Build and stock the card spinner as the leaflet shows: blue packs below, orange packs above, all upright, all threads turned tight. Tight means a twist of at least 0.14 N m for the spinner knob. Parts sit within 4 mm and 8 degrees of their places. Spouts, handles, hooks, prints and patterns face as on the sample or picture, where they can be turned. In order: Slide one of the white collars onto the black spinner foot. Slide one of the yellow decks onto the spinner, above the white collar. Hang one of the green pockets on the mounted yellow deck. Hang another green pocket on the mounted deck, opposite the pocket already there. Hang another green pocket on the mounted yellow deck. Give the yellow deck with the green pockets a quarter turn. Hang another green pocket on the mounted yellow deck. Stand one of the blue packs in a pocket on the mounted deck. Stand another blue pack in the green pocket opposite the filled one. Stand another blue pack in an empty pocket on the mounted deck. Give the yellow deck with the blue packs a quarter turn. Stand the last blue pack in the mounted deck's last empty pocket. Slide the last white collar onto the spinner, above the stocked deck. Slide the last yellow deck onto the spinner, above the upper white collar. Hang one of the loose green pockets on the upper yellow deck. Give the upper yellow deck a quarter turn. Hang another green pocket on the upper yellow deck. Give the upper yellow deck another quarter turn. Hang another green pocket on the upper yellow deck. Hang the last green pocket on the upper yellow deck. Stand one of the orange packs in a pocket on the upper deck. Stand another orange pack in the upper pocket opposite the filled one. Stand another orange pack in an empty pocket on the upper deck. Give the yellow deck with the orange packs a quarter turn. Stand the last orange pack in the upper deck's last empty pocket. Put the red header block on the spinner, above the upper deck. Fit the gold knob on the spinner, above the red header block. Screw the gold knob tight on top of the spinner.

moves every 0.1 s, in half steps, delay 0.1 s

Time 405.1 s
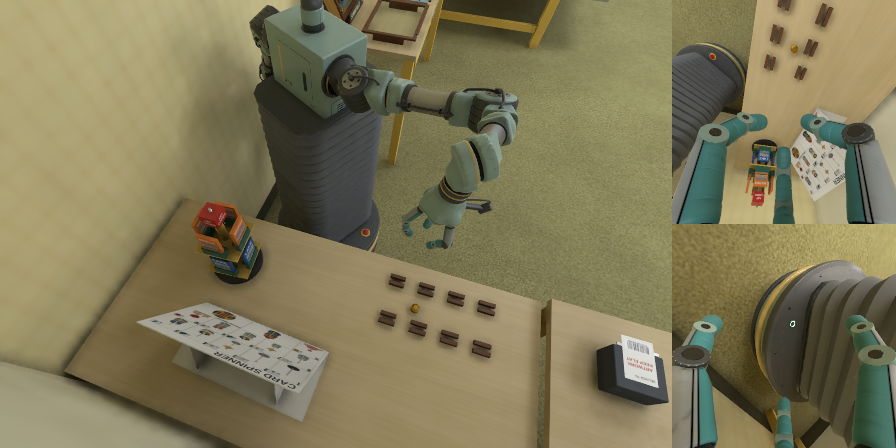C558 R447852578540587472522461410142t500418647i571541647m429541647e426731591 L546669353478597498535506407044t500530646i526485646m474485646e588636413

L513460571473588521500e537506570
L517472570470588521500e536516568
L522488568469586519500
L527506565464586518500
L536530563462582518500
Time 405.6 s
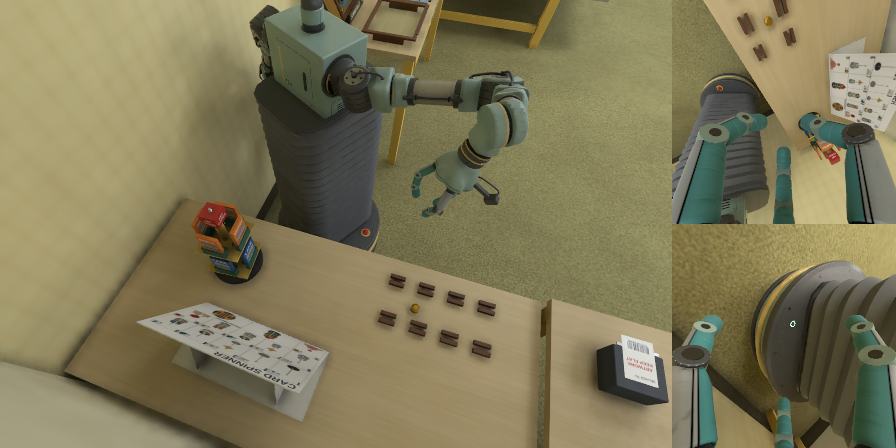C558 R447852578540587472522461410142t500418647i571541647m429541647e426731592 L549663367462592496474486404044t500530646i526485646m474485646e595638426

L544552560459580518500e533562588
L552580553460572516500e527576582
L555604542462564515500
L553624526466556514500
L551634512469548511500
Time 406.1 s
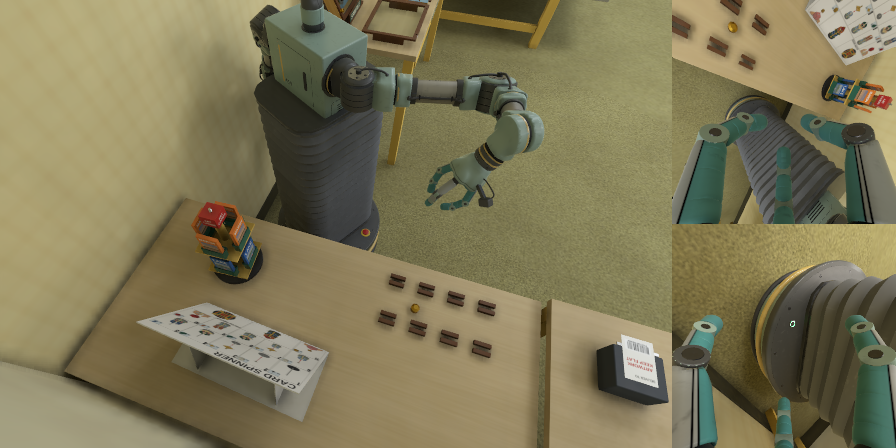C558 R447852578540587472522461410142t500418647i571541647m429541647e426731591 L560680379447584495433454442044t500530646i526485646m474485646e602652445

L541640491470542509500e498576518
L530640471472538508500e493578490
L515636446474532505500
L503630428480526503500
L490620409484518501500
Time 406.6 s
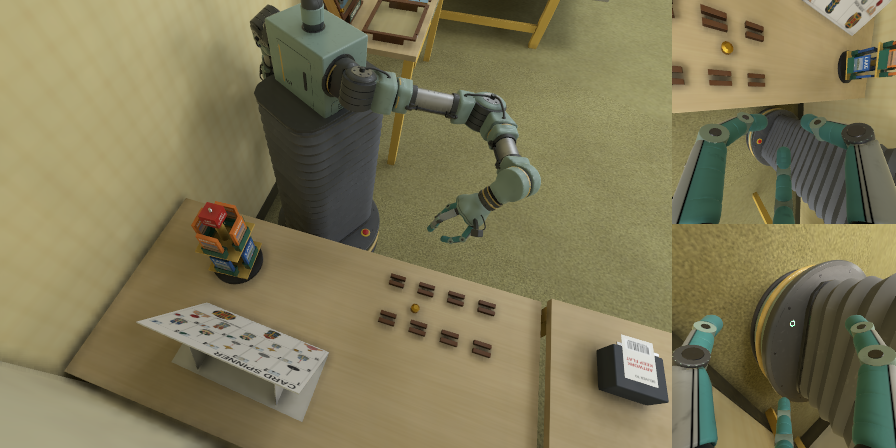C558 R447852578540587472522461410142t500418647i571541647m429541647e426731591 L567712374438579495424439477044t500530646i526485646m474485646e601669448

L480610399489512500500e466554399
L473600395490508501500e458552393
L473592398492508500500e451544392
L476584409494506500500
L479574420494504500500
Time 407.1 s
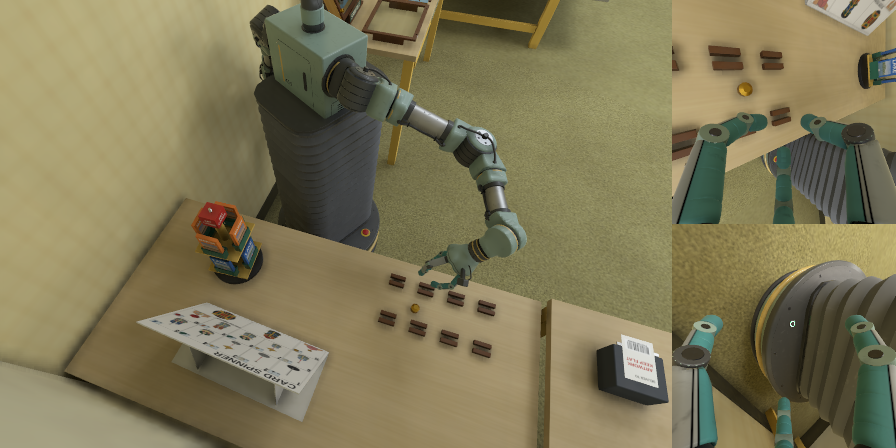C558 R447852578540587472522461410142t500418647i571541647m429541647e426731591 L562739349436577495424436490044t500530646i526485646m474485646e591682421

L483564439494502500500
L488556456496502499500
L495544477
L497534491
L499518501
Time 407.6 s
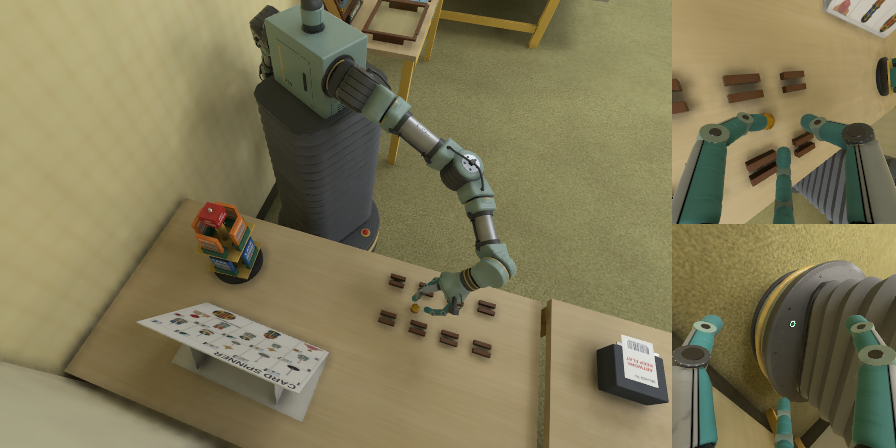C558 R447852578540587472522461410142t500418647i571541647m429541647e426731591 L560751339436577494424436493044t500530646i526485646m474485646e583686409

L500506503
hold
hold
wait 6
L487482504
L473462509499500501500
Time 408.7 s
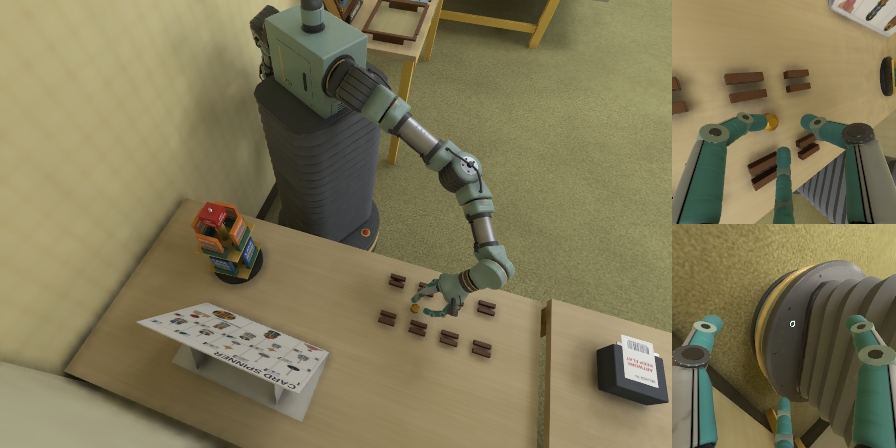C558 R447852578540587472522461410142t500418647i571541647m429541647e426731591 L560753339436577494423436493044t500530646i526485646m474485646e582687408

L457438516e529490536
L445420520e529490541
L429404524500500503500
L418392527
L408388525500498503500e518482521
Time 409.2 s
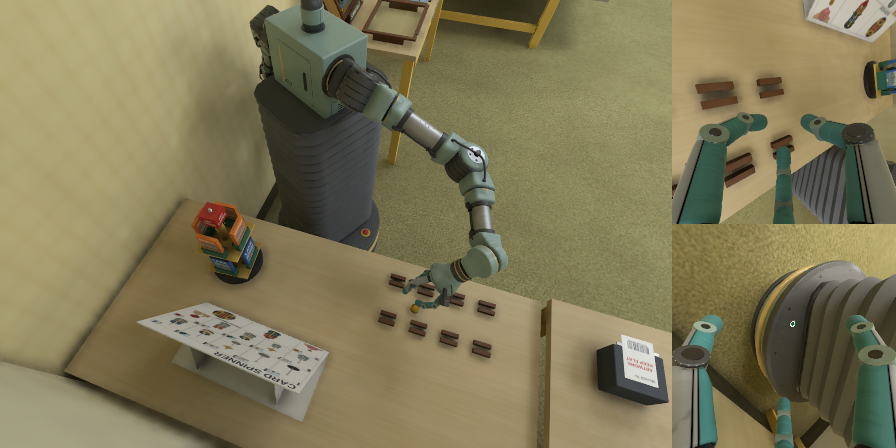C558 R447852578540587472522461410142t500418647i571541647m429541647e426731591 L550740342436576493424435493044t500530646i526485646m474485646e587685416

L399388523e508486506
L389394518e497490489
L381400512500500503500e489486472
L374410505e478484452
L373420501e470480440
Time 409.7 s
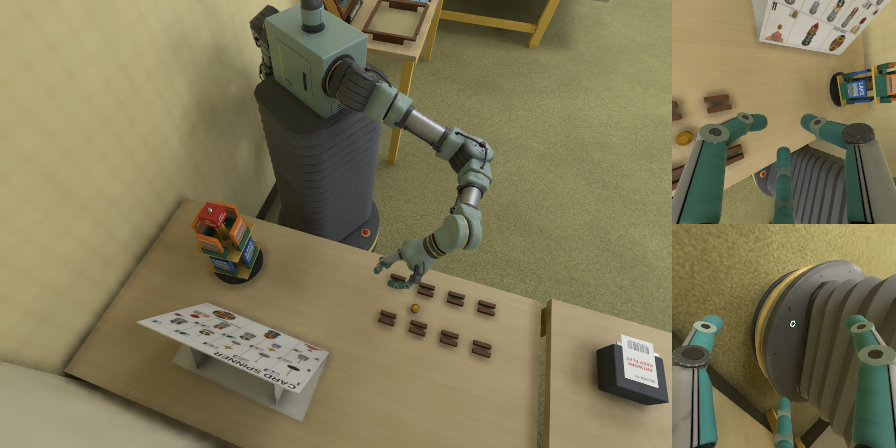C558 R447852578540587472522461410142t500418647i571541647m429541647e426731591 L524713347435576492425435492044t500530646i526485646m474485646e588680414

L374430497e464470432
L380436497e461462432
L390444495e460464436
L401450496
L407454496
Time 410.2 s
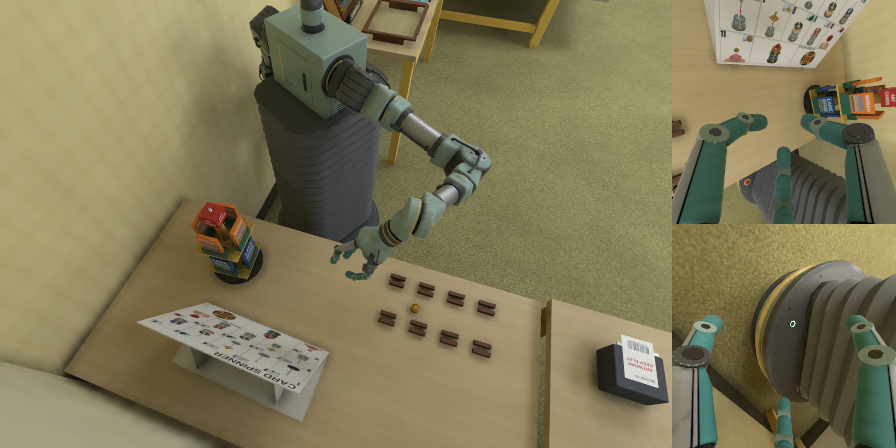C558 R447852578540587472522461410142t500418647i571541647m429541647e426731591 L496699346435576493425434492044t500530646i526485646m474485646e579672399

L414458497
L441470499
L473484501
hold
hold
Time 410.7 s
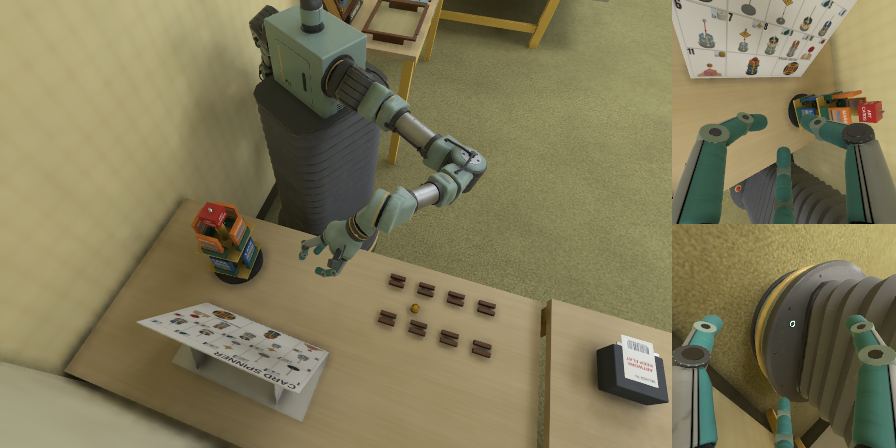C558 R447852578540587472522461410142t500418647i571541647m429541647e426731591 L482693345435575493425434492044t500530646i526485646m474485646e574665392

hold
hold
B499502504
B497506515
B494513532
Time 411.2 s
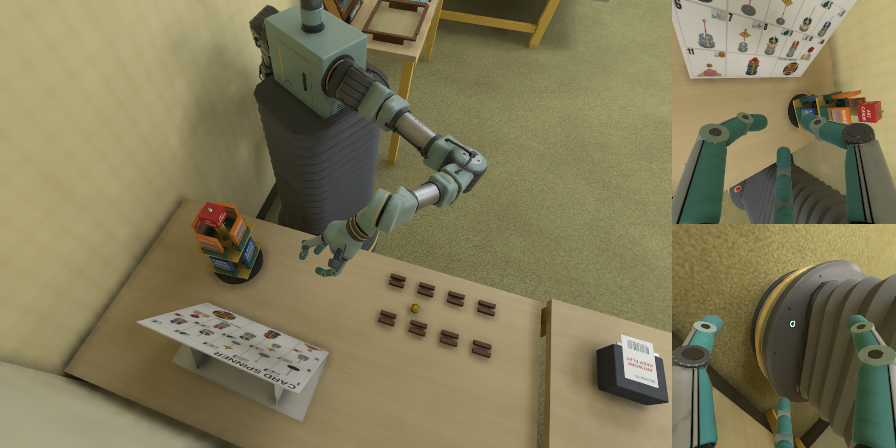C558 R447852578541587472522461411142t500418647i571541647m429541647e426731590 L483692345435575492425434492044t500530646i526485646m474485646e576665393

B492520548
B489525561
B487528569
B486529572
B487529570
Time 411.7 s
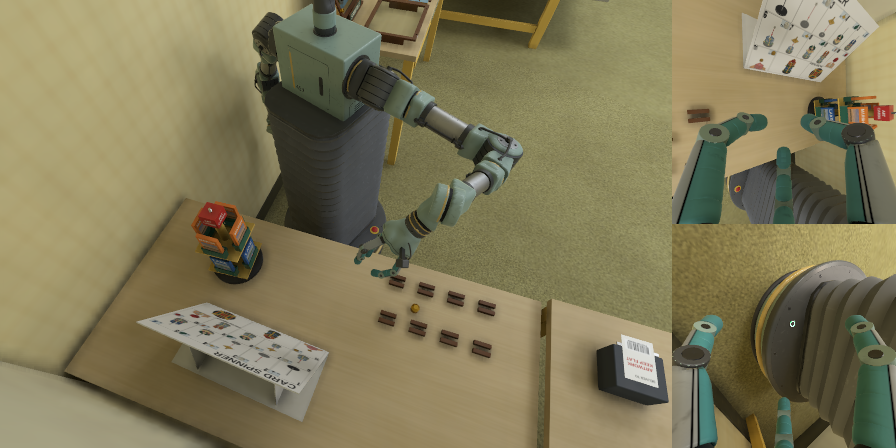C558 R445852564545587481539461417142t500418647i571541647m429541647e422731571 L527693343437575480428434477044t500530646i526485646m474485646e611665410

B488526564
L495494503500500500500 B490521553
L495496503 B492515538
B496509521
B499503511
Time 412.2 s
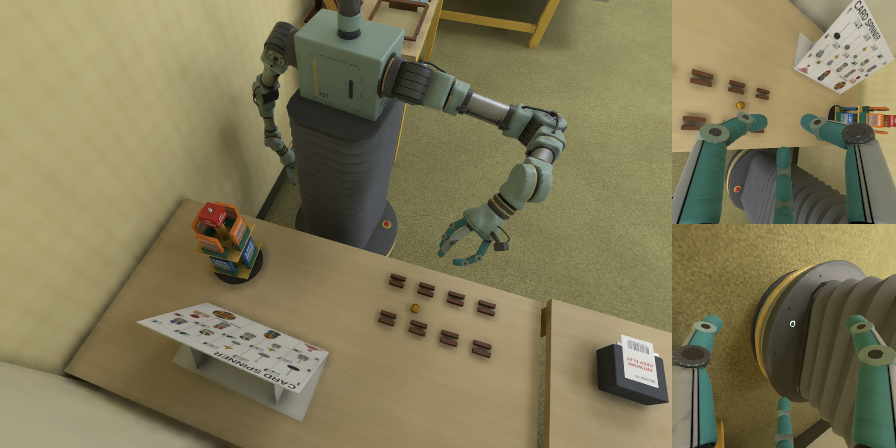C558 R446852551548587490555461426142t500418647i571541647m429541647e422731555 L569693350442575468434434464044t500530646i526485646m474485646e636665429

B502499516
B504497532
B506496549
B507495561
B508495568
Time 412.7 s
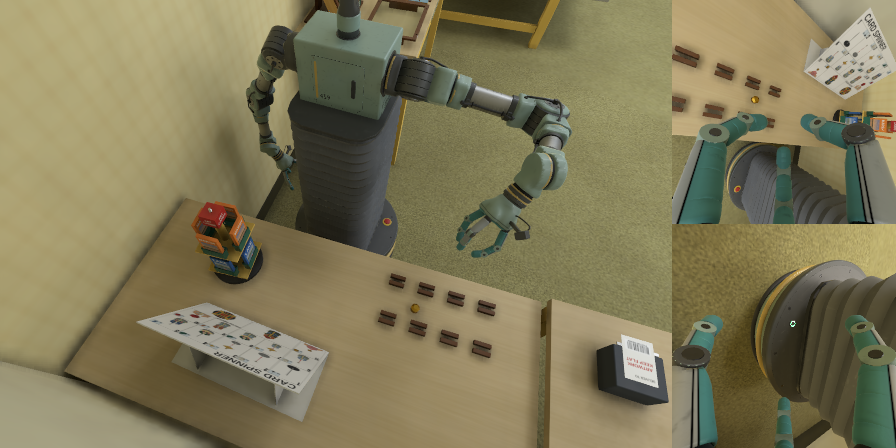C558 R439852543549587495562461432142t500418647i571541647m429541647e413731542 L583693356446575462438434457044t500530646i526485646m474485646e641665445

B509495571
B508495569
B507495562
B505496550
B504497534
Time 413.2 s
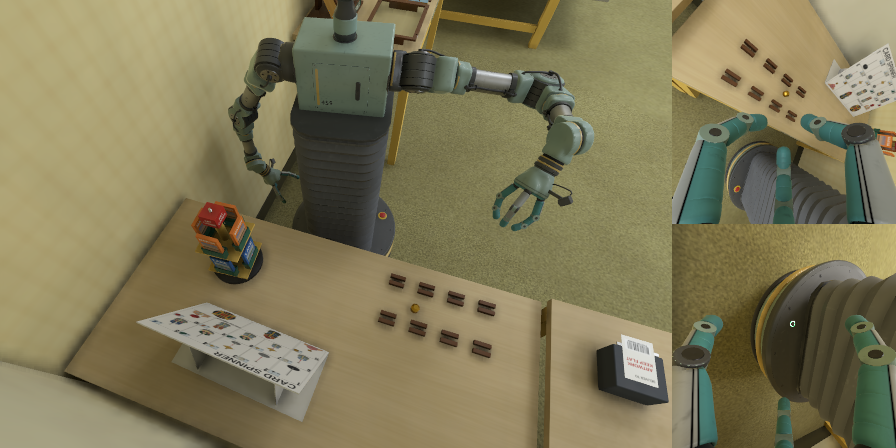C558 R428852524549587506576461447142t500418647i571541647m429541647e403731521 L609693373456575451449434445044t500530646i526485646m474485646e646665470

B502499516
hold
hold
hold
hold
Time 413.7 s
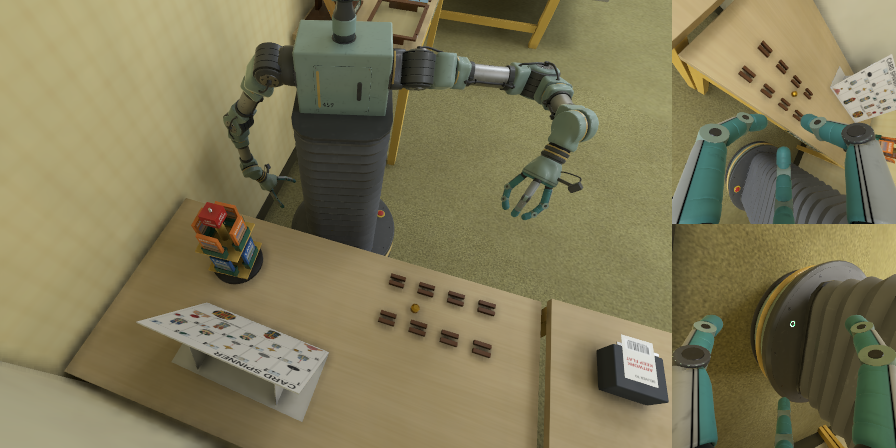C558 R425852519548587509579461452142t500418647i571541647m429541647e401731514 L615693379459575448453434442044t500530646i526485646m474485646e647665478

L472500474498498502500
L449506445496496502500
L425510425496496502500
L417514425494496504500
L407520422494496506500
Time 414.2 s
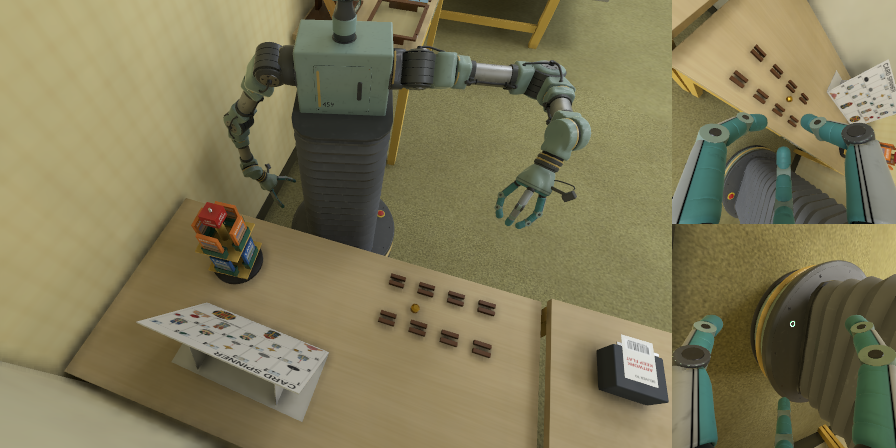C558 R425852519548587509579461452142t500418647i571541647m429541647e401731514 L608694371459574447454433442044t500530646i526485646m474485646e646659471

L401530420492494506500e482458408
L397548422492496504500e472466397
L399566430492496504500
L407586442494496504500
L417602455
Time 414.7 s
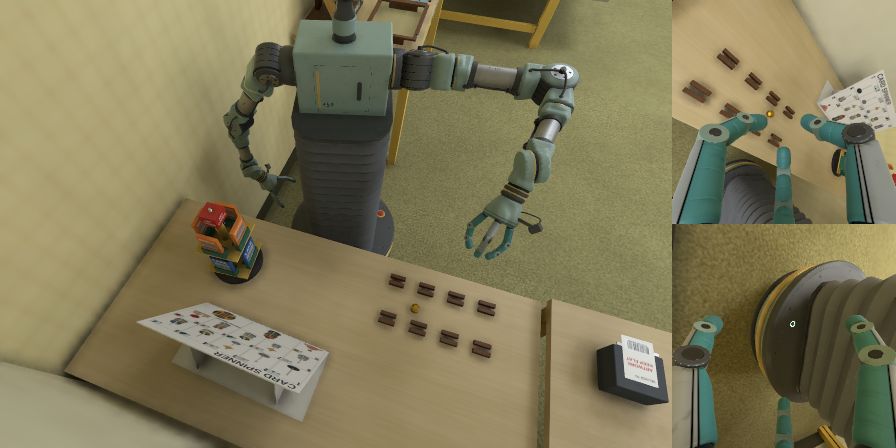C558 R425852519548587509579461452142t500418647i571541647m429541647e401731514 L584705351458569441459428444044t500530646i526485646m474485646e640649445

L427614465496498502500e461540415
L434620473
L442618479498500502500
L448612483498500502500
L454600485498498502500
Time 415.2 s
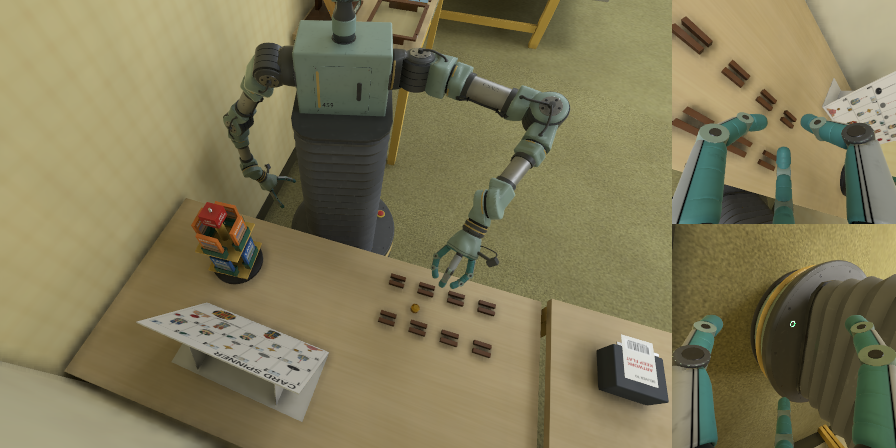C558 R425852519548587509579461452142t500418647i571541647m429541647e401731514 L568732344458568440461427445044t500530646i526485646m474485646e630662428

L460588489
L466572491
L474558494
L484544496
L494532498
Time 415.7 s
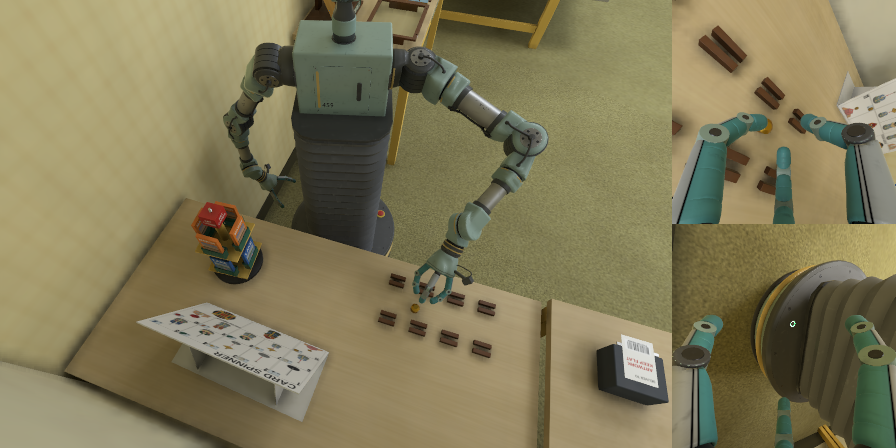C558 R425852519548587509579461452142t500418647i571541647m429541647e401731514 L560750341458567439462426445044t500530646i526485646m474485646e624677423

L498516502
hold
L500498502
hold
hold
hold
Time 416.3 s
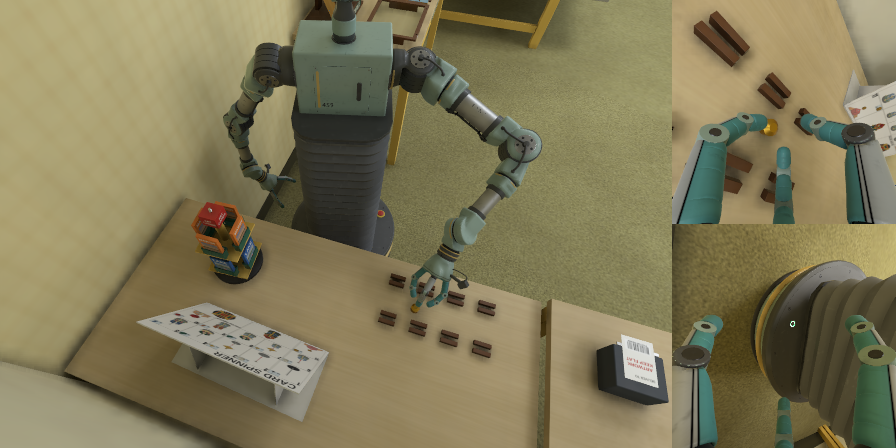C558 R425852519548587509579461452142t500418647i571541647m429541647e401731514 L559754341458567439462426445044t500530646i526485646m474485646e623679423

hold
hold
L502496502
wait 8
L500478508e504482498
L500458516500502500500
L499430532500506498500
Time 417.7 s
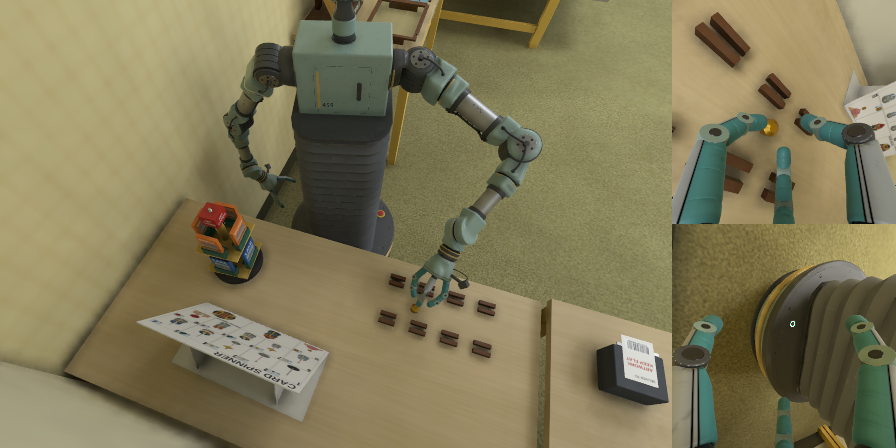C558 R425852519548587509579461452142t500418647i571541647m429541647e401731514 L559753341458567439462426445044t500530646i526485646m474485646e624678423

L497416548502508496500
L497396564504510496500
L495386574504514496500e539416541
L493388580506522494500e537416543
L487402578508528492500e525426538
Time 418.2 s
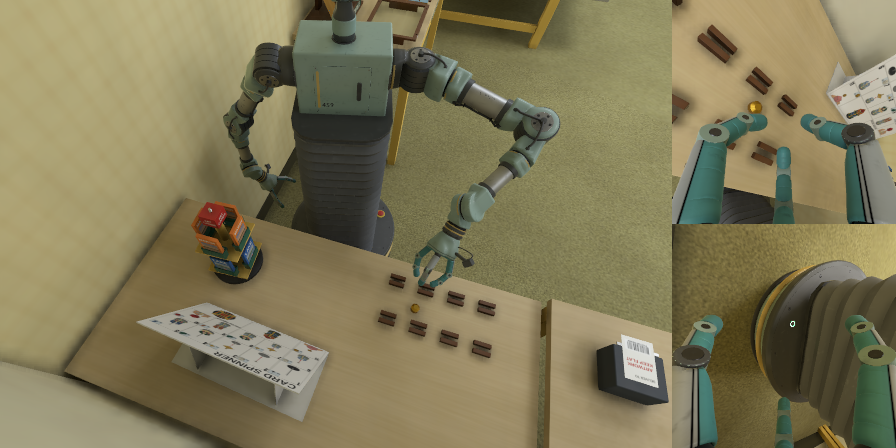C558 R425852519548587509579461452142t500418647i571541647m429541647e401731514 L559731354455569444456428447044t500530646i526485646m474485646e633660432

L481434562508534490500e510444518
L477468534508536492500
L484520484506532494500
L497562440506526496500
L511590414504518498500
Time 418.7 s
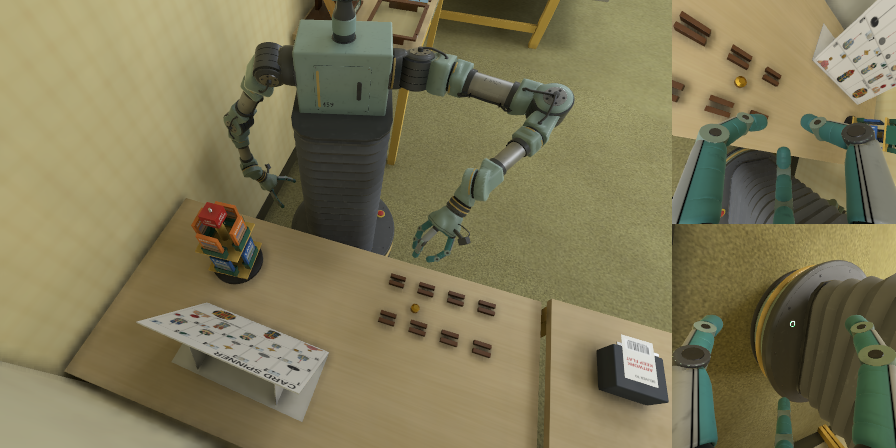C558 R425852519548587509579461452142t500418647i571541647m429541647e401731514 L555723361448575460439434456044t500530646i526485646m474485646e631653429

L520594410502512498500
L521588420
L519578434498504500500
L515568454498504500500
L509560470
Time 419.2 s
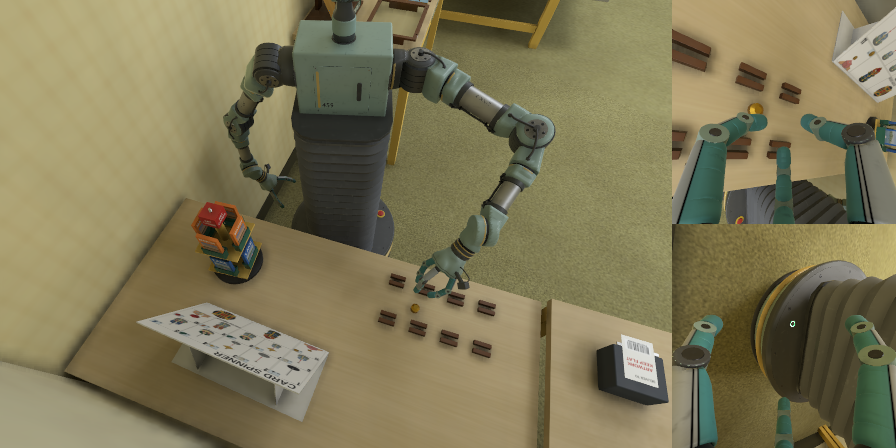C558 R425852519548587509579461452142t500418647i571541647m429541647e401731514 L559744343445576466435435460044t500530646i526485646m474485646e621668417

L504548486
L502536496
L502518500
L500506502
hold
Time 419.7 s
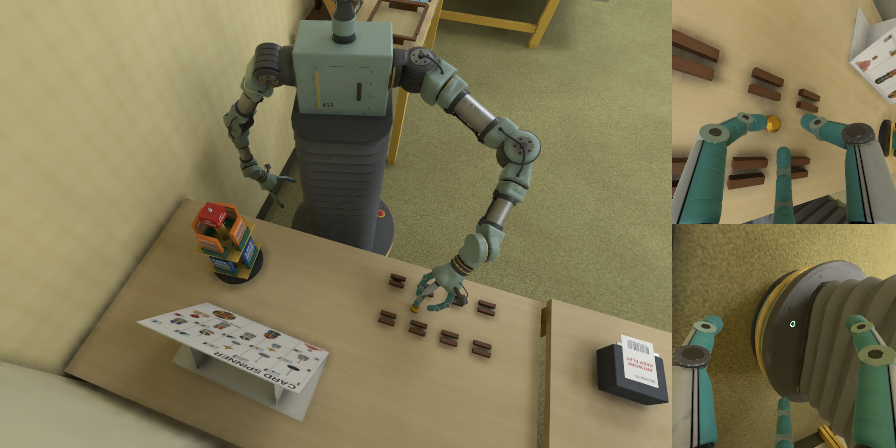C558 R425852519548587509579461452142t500418647i571541647m429541647e401731514 L560753340445576466435435461044t500530646i526485646m474485646e618674416

hold
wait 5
L498476506502508500500
L496456510502520500500
L494434514502532502500
L494432518502538502500
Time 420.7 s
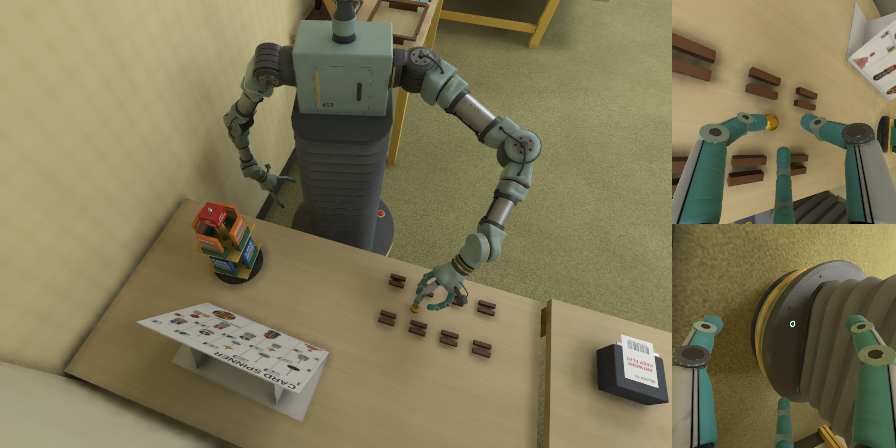C558 R425852519548587509579461452142t500418647i571541647m429541647e401731514 L560750340443576469433436463044t500530646i526485646m474485646e619673416

L494438522500542506500
L496452526500546508500
L497474530500546510500
L499488530500544510500
L500498522500530508500
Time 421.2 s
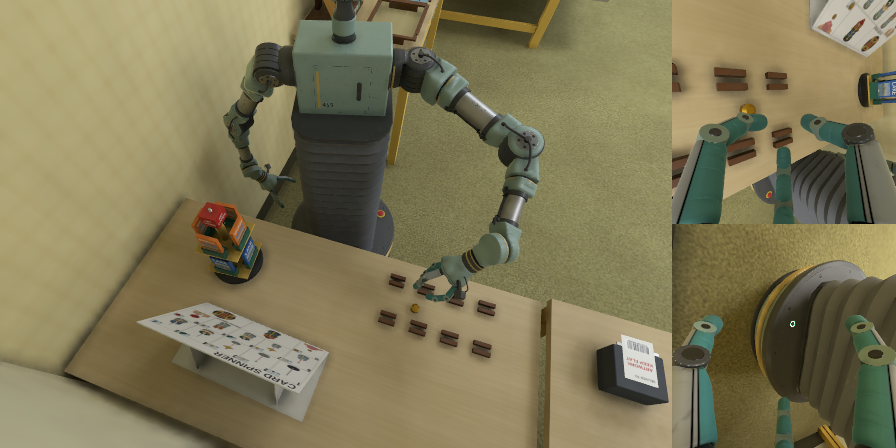C558 R425852519548587509579461452142t500418647i571541647m429541647e401731514 L559738346432573492428432489044t500530646i526485646m474485646e617671414

hold
L500498504
hold
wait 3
L500500502
hold
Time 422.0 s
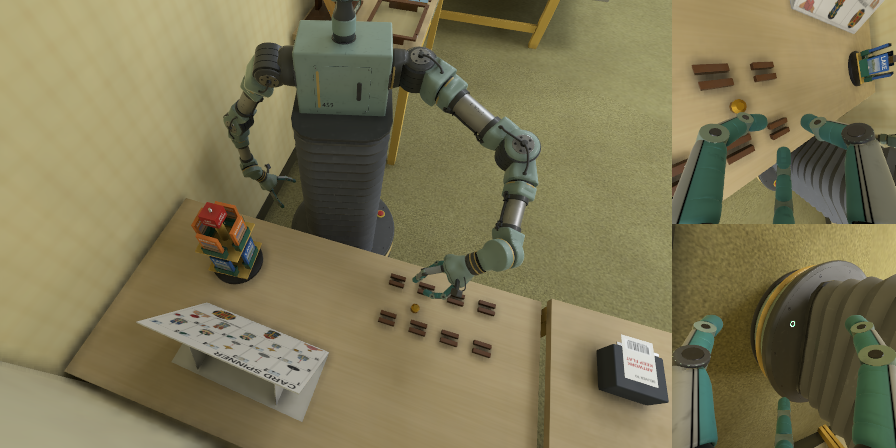C558 R425852519548587509579461452142t500418647i571541647m429541647e401731514 L559738348430571499429430496044t500530646i526485646m474485646e616672413

hold
hold
B501500500
B508499500
B521496500
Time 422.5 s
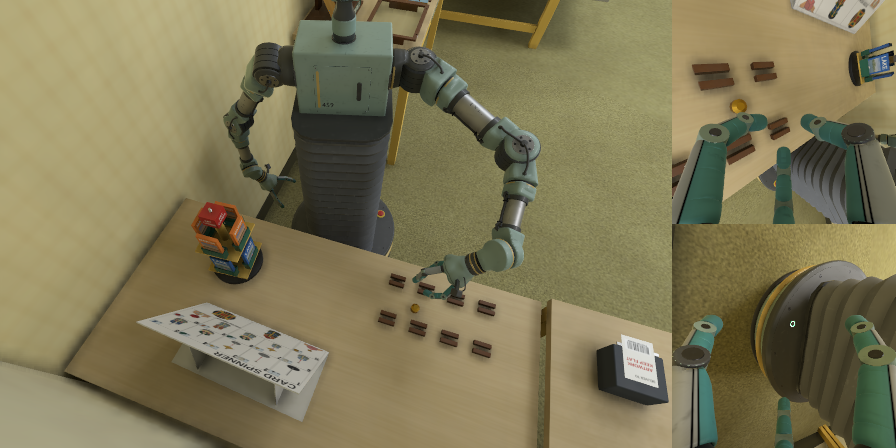C558 R425852518548587509579461452142t500418647i571541647m429541647e401731513 L559738348430571499429430496044t500530646i526485646m474485646e616672412

B534494500
B540493500
B537493500
B526495500
hold
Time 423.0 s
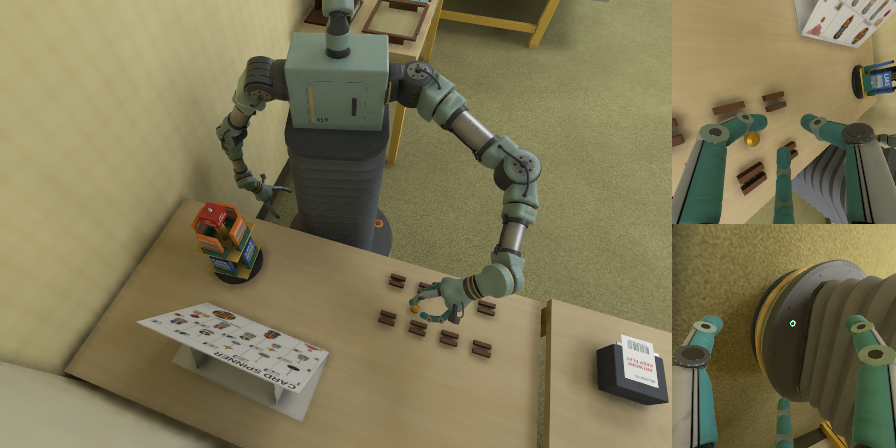C558 R420852500548587510579461452142t500418647i571541647m429541647e396731496 L553740329430572500429430495044t500530646i526485646m474485646e611672395

L506486518
hold
hold
hold
hold
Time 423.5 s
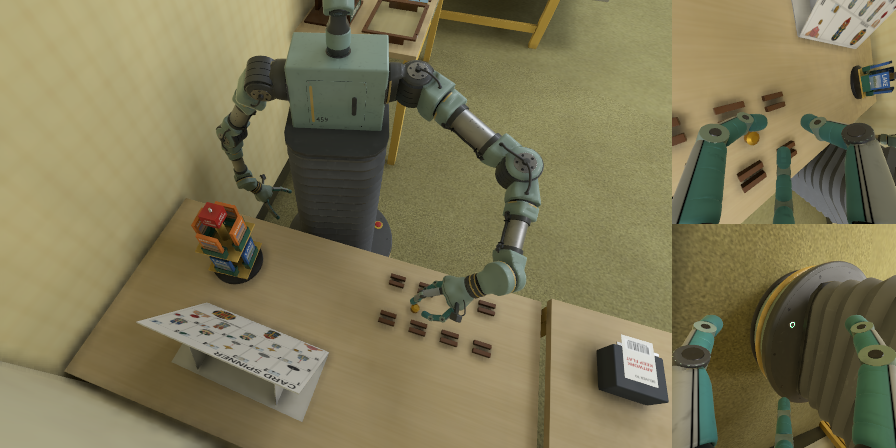C558 R421852502548587509579461452142t500418647i571541647m429541647e397731496 L555738331430571499429430496044t500530646i526485646m474485646e611672396

L498500498500500500500
hold
hold
hold
hold
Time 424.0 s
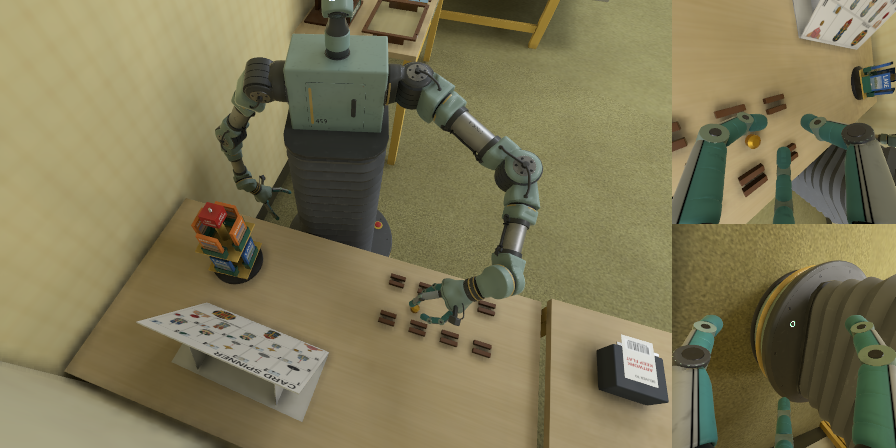C558 R421852501548587509579461452142t500418647i571541647m429541647e397731496 L554739331430571499429430496044t500530646i526485646m474485646e612672396

L508506514498512504500
L518516528498524510500
L527534534498526510500
L529550531498518508500
L528556522
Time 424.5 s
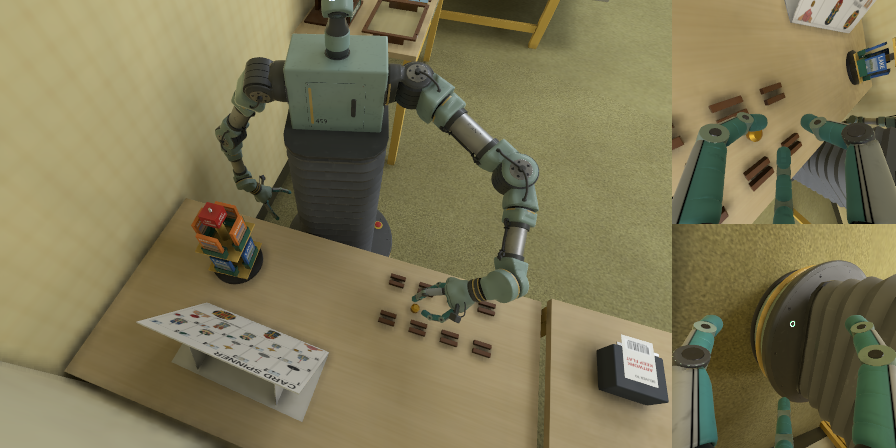C558 R421852501548587509579461452142t500418647i571541647m429541647e397731496 L558743335427568507432427506044t500530646i526485646m474485646e611674395

L522554514
L512540508
L504530504500500500500
L500516502
hold
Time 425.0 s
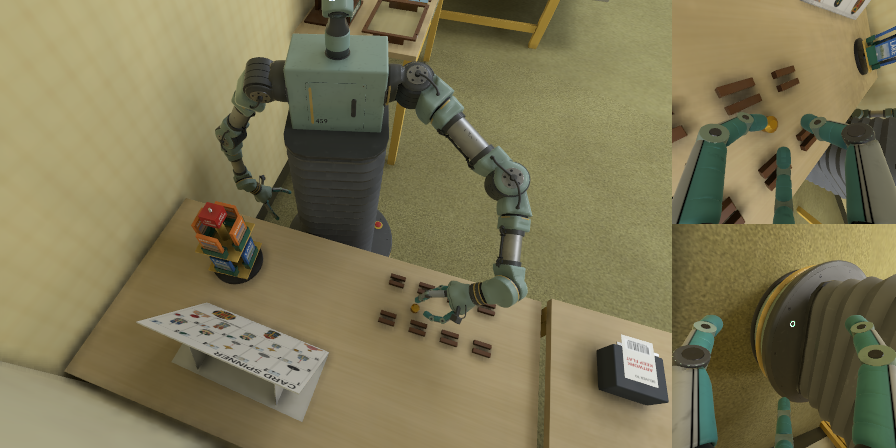C558 R421852501548587509579461452142t500418647i571541647m429541647e397731496 L561754337426567508433426507044t500530646i526485646m474485646e608682395

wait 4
L498496502
L498494502
hold
hold
hold
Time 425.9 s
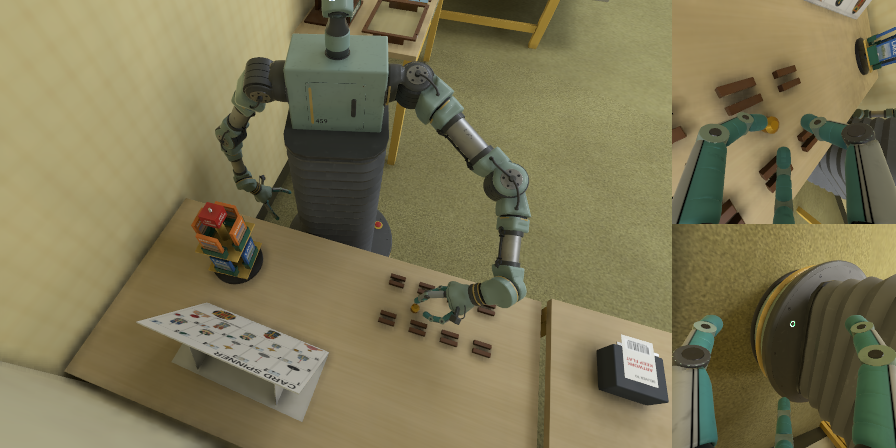C558 R421852501548587509579461452142t500418647i571541647m429541647e397731496 L561754337426567508433426507044t500530646i526485646m474485646e608682395

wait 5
L496500504500486496500
L494502504500472492500
L492504504500462492500
L490502504500460494500
L490504504500458496500
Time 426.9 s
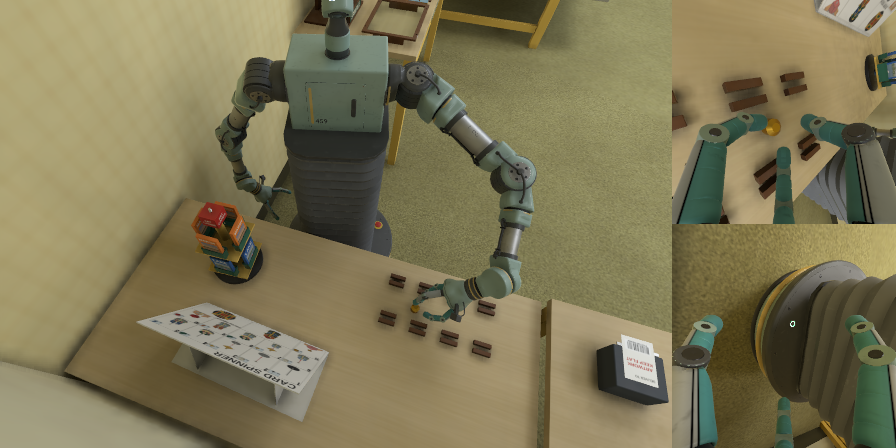C558 R421852501548587509579461452142t500418647i571541647m429541647e397731496 L560755337429570496430429496044t500530646i526485646m474485646e613681400

L490504504500458498500
L490506504498458500500
L490506504498460502500
L490508504496460504500e518490518
L490510502496460506500e514494516
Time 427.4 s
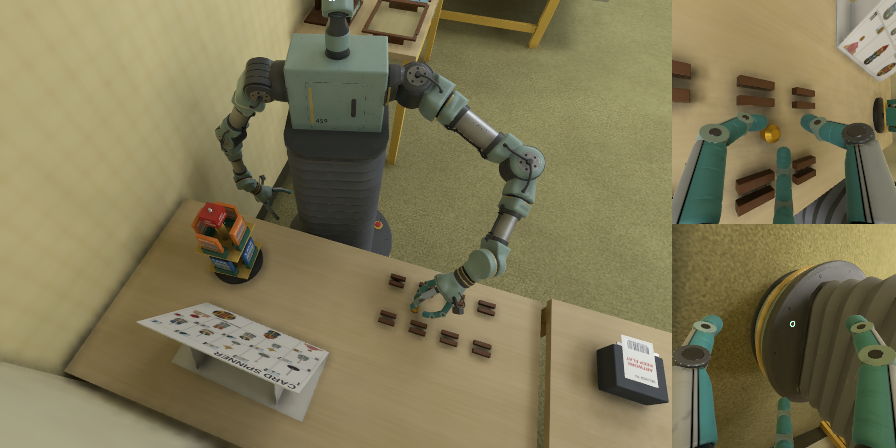C558 R421852501548587509579461452142t500418647i571541647m429541647e397731496 L558757337435570471436429472044t500530646i526485646m474485646e622679409

L492516502496462506500
L492522502496470508500
L494526504498480506500
L498526502
L500516500
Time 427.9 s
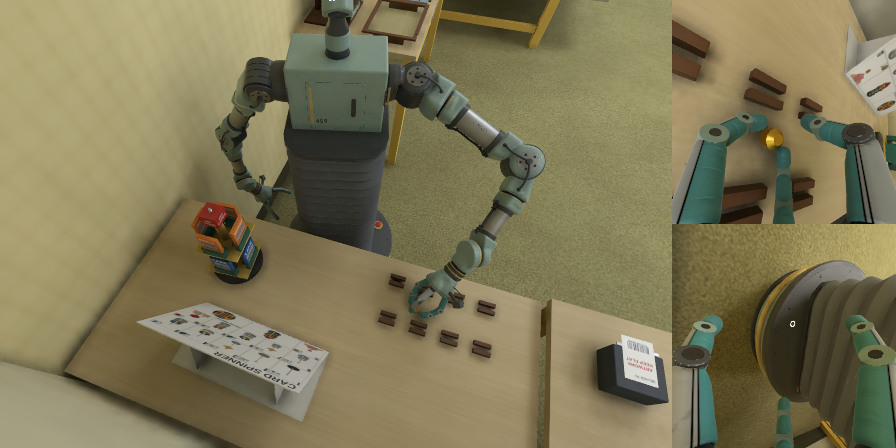C558 R421852501548587509579461452142t500418647i571541647m429541647e396731496 L556762337439567456446425461044t500530646i526485646m474485646e623681411

hold
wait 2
Lt500492500i494504500m506504500
Lt500499500i499501500m501501500
Lt500496499i495503498m505503498
Lt500493497i490506496m510506496
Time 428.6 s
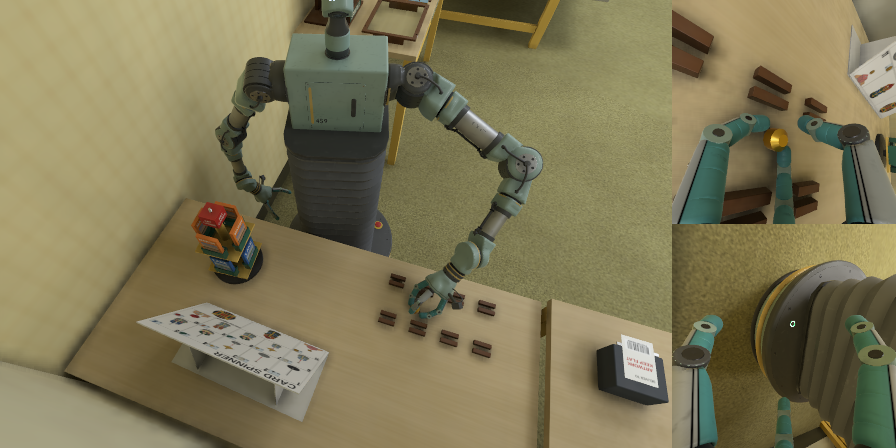C558 R420852501548587509579461452142t500418647i571541647m429541647e396731496 L556763337440567456446425461037t500527646i523487646m477487646e622683411

hold
Lt500495499i493504498
hold
hold
hold
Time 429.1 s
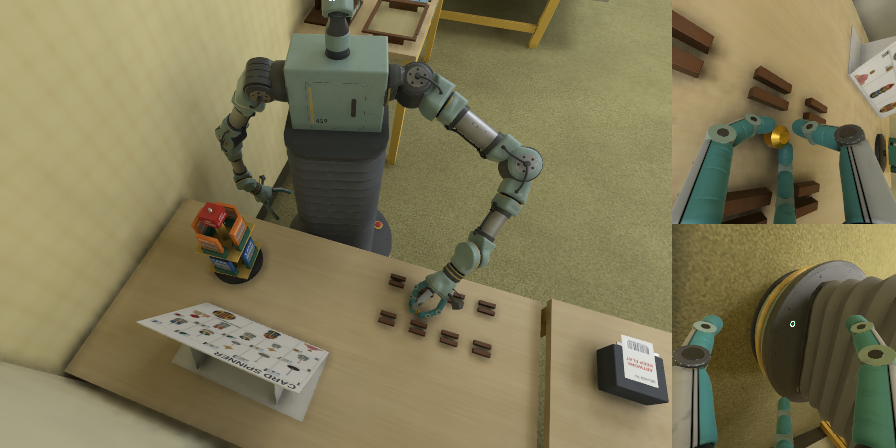C558 R421852501548587509579461452142t500418647i571541647m429541647e396731496 L556763337440567456446425461025t500519644i519491645m481491644e622683411

hold
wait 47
L500476502
L500452500
L506420492
L514402486
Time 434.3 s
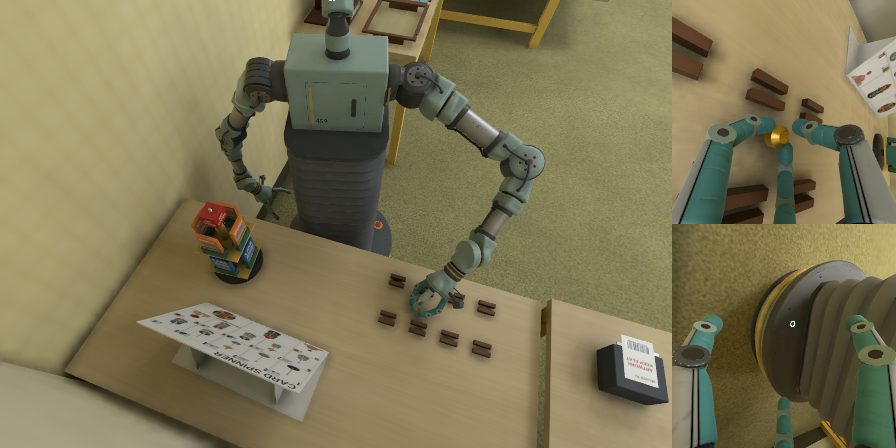C558 R421852501548587509579461452142t500418647i571541647m429541647e396731496 L557759337440567456446425461025t500519644i519491645m481491644e624677411

L524378476
L528364474
L528358474
L524366482500498500500
L508386500500496500500e516440518
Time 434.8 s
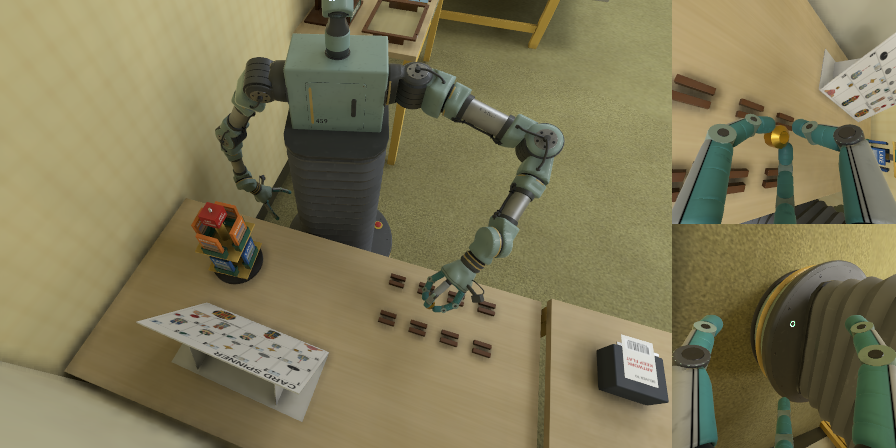C558 R421852501548587509579461452142t500418647i571541647m429541647e397731496 L562731331440567456446425461025t500519644i519491645m481491644e629661414

L496412520500492498500
L481444540502488498500
L473470548502488500500
L477488536500492500500
L488494518
